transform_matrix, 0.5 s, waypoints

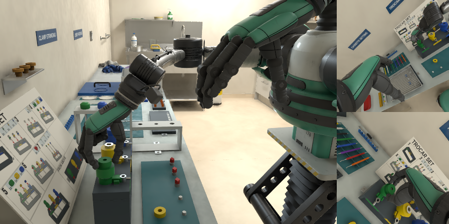R 553 77 175, 1 -2 -100, 96 27 1, 30, tips 15 22 125, 25 68 126, 7 67 126, -10 42 56, -22 41 51. L 324 276 378, 0 0 -100, -100 0 0, 96, tips 15 12 123, 21 -106 124, 4 -106 125, -13 -107 122, -28 -104 102. Base. Camera 476 653 483, -11 -94 -32, -99 11 2
right matrix: -0.273 0.962 0.013 0.553 0.962 0.273 -0.018 0.077 -0.021 0.008 -1.000 0.175; gripper: 0.030; thumb: 0.015 0.022 0.125; index: 0.025 0.068 0.126; middle: 0.007 0.067 0.126; ring: -0.010 0.042 0.056; little: -0.022 0.041 0.051
left matrix: 0.001 -1.000 -0.004 0.324 -1.000 -0.001 -0.002 0.276 0.002 0.004 -1.000 0.378; gripper: 0.096; thumb: 0.015 0.012 0.123; index: 0.021 -0.106 0.124; middle: 0.004 -0.106 0.125; ring: -0.013 -0.107 0.122; little: -0.028 -0.104 0.102
base: 0.000 0.000 0.000

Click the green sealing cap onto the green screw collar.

right matrix: -0.273 0.962 0.014 0.553 0.962 0.273 -0.018 0.077 -0.021 0.009 -1.000 0.176; gripper: 0.044; thumb: 0.015 0.018 0.124; index: 0.024 0.076 0.126; middle: 0.007 0.076 0.125; ring: -0.010 0.041 0.065; little: -0.021 0.038 0.058
left matrix: 0.001 -1.000 -0.003 0.323 -1.000 -0.001 -0.001 0.276 0.001 0.003 -1.000 0.378
